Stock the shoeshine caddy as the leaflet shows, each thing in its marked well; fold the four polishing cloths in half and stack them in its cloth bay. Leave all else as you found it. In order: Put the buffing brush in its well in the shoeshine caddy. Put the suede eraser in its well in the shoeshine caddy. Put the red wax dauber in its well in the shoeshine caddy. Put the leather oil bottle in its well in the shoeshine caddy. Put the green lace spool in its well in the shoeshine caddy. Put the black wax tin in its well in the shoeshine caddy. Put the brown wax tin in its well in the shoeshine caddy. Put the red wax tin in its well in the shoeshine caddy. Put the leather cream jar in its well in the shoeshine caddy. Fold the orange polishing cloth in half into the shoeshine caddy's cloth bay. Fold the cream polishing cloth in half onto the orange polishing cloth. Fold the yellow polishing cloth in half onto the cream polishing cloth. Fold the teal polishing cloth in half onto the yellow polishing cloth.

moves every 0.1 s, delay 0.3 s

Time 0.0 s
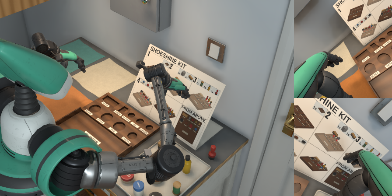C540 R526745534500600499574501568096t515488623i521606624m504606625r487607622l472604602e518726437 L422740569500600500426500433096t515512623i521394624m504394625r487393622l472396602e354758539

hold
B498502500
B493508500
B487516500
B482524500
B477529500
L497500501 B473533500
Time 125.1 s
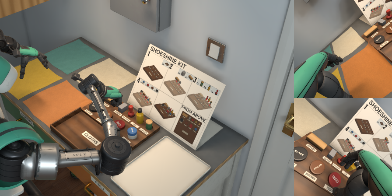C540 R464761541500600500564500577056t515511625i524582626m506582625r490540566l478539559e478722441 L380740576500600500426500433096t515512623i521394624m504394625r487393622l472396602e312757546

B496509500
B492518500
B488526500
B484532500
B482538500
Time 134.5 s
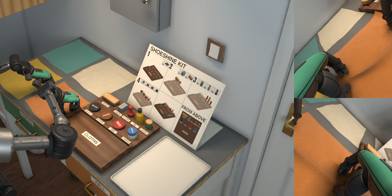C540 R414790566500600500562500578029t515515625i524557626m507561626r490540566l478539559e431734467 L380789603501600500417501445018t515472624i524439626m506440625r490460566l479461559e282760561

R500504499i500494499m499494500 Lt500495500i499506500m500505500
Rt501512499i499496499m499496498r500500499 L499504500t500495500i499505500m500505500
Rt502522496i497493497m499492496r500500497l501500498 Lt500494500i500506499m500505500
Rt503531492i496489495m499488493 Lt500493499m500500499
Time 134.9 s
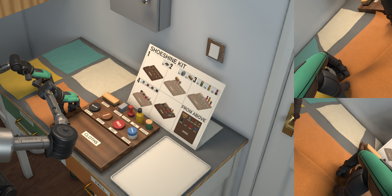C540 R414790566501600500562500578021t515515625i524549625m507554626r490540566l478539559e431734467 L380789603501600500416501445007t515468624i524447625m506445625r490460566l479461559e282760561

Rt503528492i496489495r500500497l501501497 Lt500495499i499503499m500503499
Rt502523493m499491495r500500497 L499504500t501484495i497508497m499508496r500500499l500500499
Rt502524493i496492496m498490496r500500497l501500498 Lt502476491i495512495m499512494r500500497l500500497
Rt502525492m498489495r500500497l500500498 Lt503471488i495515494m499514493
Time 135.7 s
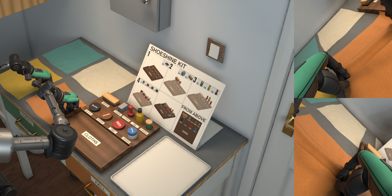C540 R414790566500600500562500578002t515528624i520543623m507547624r490540561l479540555e431735467 L380789603500600500416500445000t514466625i523451625m505451624r490460563l479461557e282760561

Rt502527491l500501498 Lt504471488r500499497l500500498
Rr500501499 L501504501l500500498
Rl500501499 Lr500499498l500500498
R502504501r499501499 Lr500499498l500499498
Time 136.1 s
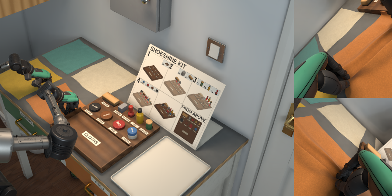C540 R414790566500600500562500578001t516527624i522542623m505544624r490541558l479541552e431735467 L380789603500600500416500445000t514466625i522453624m502453624r490460560l479460554e282760561

Ri497493497r499501499
Rr499501499 Lr500499499
Lr500499499l500499499
R501503500
L500503501r499499499
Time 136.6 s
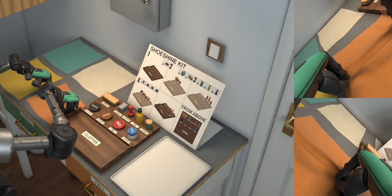C540 R414790566500600500562500578001t516528624i522542623m506544624r490542556l478542551e431734467 L380788603500600500416500445000t514466625i522453624m502453624r490459557l478459551e282760561

R502504501 L500504501
hold
R501504500i498491495 Lm502507496r500499500
hold
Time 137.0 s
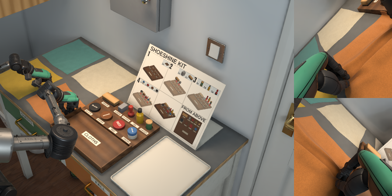C540 R414790566500600500562500578000t516528624i521544623m506544624r489543556l478542551e431734467 L380788603500600500416500445000t515465625i522453624m503453623r490458556l478458551e282760561

hold
hold
hold
R501503501 L500503501
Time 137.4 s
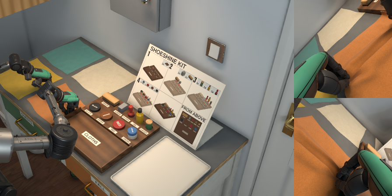C540 R414790566500600500562500578000t516529624i522545624m506544624r489543556l478542551e431735467 L380789603500600500416500445000t515464625i522453625m503454623r490457556l478458551e282760561

R501501501 L500501501
R501499500 L500499501
R501496500 L501496501
R501491500 L500491500
R501488500i497490495 L500488500
R500487499 L500487500
R500487499 L500487500
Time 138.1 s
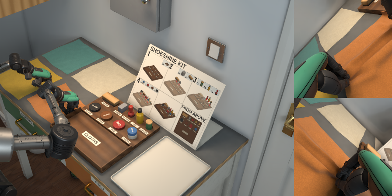C540 R414789566500600500562500578000t516530624i522545624m506544623r489543556l478542551e431734467 L380788603500600500416500445000t515464624i522453625m503454623r490457556l478458551e282760561

R500488500 L499488500
R500488500 L500488500
R500487500i496491496 L500488500
R500487500 L500488500
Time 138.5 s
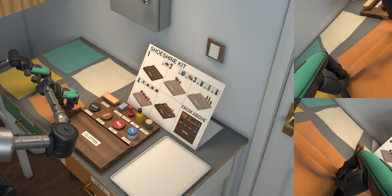C540 R414784566500600500562500578000t516530624i524545624m506544624r489543556l478542551e432733467 L380782603500600500416500445000t515464624i522453625m503454623r490457556l478458551e283759563

R500488500t501525491 L500488500
R500489500500500501500 L500488500
R500490500 L500489500500499500500
R500491500e502494500 L500491500
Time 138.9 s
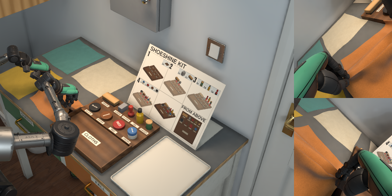C540 R414778566500600500562500578000t516530624i524544624m506544623r489543556l478542551e433731467 L380777603500600500416500445000t515464624i522453625m503454623r490457556l478458551e284758564

R500494500e502494500 L500494500
R500497500
L499499500
R500499500
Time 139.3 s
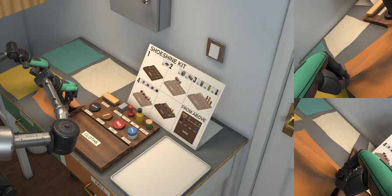C540 R414774566499600500562500578000t516530624i524544623m506544623r489543556l478542551e433729468 L380773603500600500417500444000t515464624i522453625m503454623r490457556l478458551e285757566

L500500500
hold
hold
R500498500 L500498500
R500496500 L500496500
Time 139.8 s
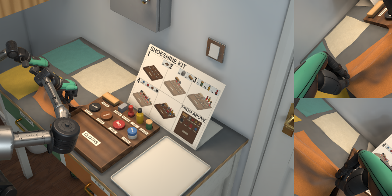C540 R414773566499600500562501578000t516530624i524544623m506544623r489543556l478542551e434728468 L380772603500600500417500444000t515464624i522453625m503454623r490457556l478458551e285756566

R499493500 L500493500
R499490499 L499490500
R500486500 L499486501
R500483500 L499483501
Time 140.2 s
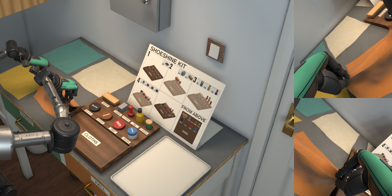C540 R414772566499600500562501578000t516530624i524544623m506544623r489543556l478542551e434728468 L380771603500600500417500445000t515464624i522453625m503454623r490457556l478458551e285756566

R499482500 L500482500
R500482500 L500482500
R500482500500500499500 L500482500
R499482500 L499481501500500501500
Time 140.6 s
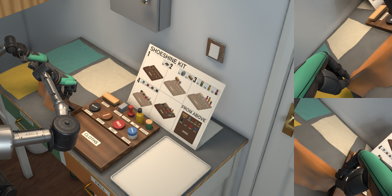C540 R414766566499600500562500578000t516530624i524544623m506544623r489543556l478542551e434726468 L380765603500600500417500444000t515464624i522453625m503454623r490457556l478458551e286755568

R499482500 L499481501
R500482500 L500482500
R500482500e502490502 L500482500
R499482500e502489502 L499483501
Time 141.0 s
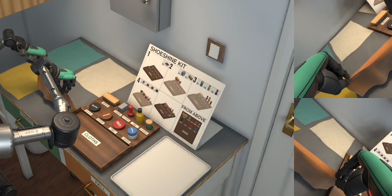C540 R414758566500600500562500578000t516530624i524544623m506544623r489543556l478542551e434723469 L379757604500600500417500445000t515464624i522453625m503454623r490457556l478458551e289752571

R499484500 L499485501
R499488500 L499488500500501500500
R500492500 L500492500
R500495500 L500495500500500500500
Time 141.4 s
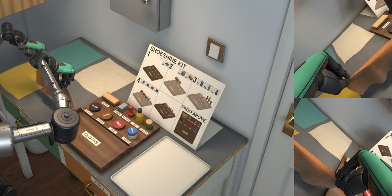C540 R414751566500600500562500578000t516530624i524544623m506544623r489543556l478542551e435719471 L379750604500600500417500445000t515464624i522453625m503454623r490457556l478458551e292750573

L500498500
L500499500
hold
hold
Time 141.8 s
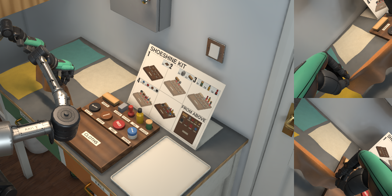C540 R414747567500600500562500578000t516530624i524544623m506544623r489543556l478542551e435717471 L379747604500600500416500445000t515464624i522453625m503454623r490457556l478458551e293748575

hold
hold
hold
hold
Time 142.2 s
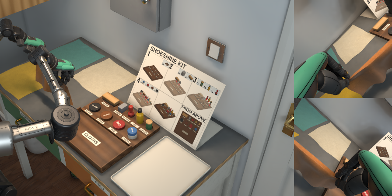C540 R413747567500600500562500578000t516530624i524544623m506544623r489543556l478542551e435717471 L379746604500600500416499445000t515464624i522453625m503454623r490457556l478458551e293748575

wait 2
R501499498 L500500498
R502499495 L501500495
R504500491 L503499491
R506500487 L505499487
R508500482 L507500482500499500500
R509500478 L508500478
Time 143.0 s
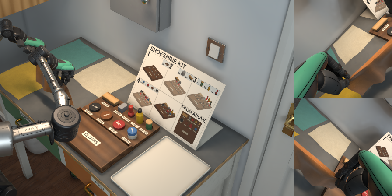C540 R414748565500600500562500578000t516530624i524544623m506544623r489543556l478542551e436718470 L380746602500600500416499445000t515464624i522453625m503454623r490457556l478458551e294749575

R510500476500499500500 L509500475
R511500474 L510499473
R512500473500499500500 L511499472500499500500
R512500473e509498470 L511500472
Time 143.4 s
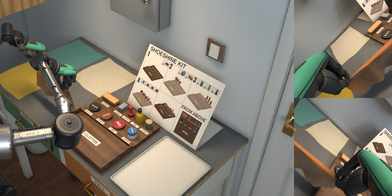C540 R417748557500600500562500578000t516530624i524544623m506544623r489543556l478542551e439718464 L383747594500600500417500444000t515464624i522453625m503454623r490457556l478458551e296750574

R512500473 L510500472
R512500473500499500500 L510500472
R511500473 L510499472500499500500
R512500473 L510499472
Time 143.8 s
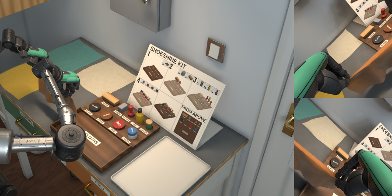C540 R423748546500600501561499579000t516530624i524544623m506544623r489543556l478542551e442719451 L388747582500600500418500443000t515464624i522453625m503454623r490457556l478458551e301752572

R512500473499499500500 L511499472500499500500
R512500473 L511500472
R512500473 L510500472
R511500473500499500500 L510500472500499500500
